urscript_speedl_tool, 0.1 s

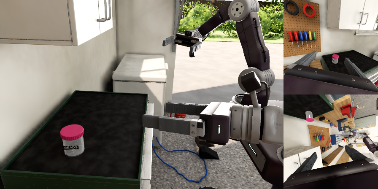R 155 158 858, -52 7 -85, 85 11 -51, 110. L 48 221 396, -87 17 46, 49 19 85, 110. Camera 515, 1 41 91, 100 -2 0

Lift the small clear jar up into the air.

speedl(in_tool([0.000, 0.000, 0.000, 0.00, 0.00, 0.00]), a=5) # right
rq_move(0) # right
speedl(in_tool([-0.100, 0.047, 0.207, -0.02, -0.03, -0.10]), a=5) # left
rq_move(0) # left
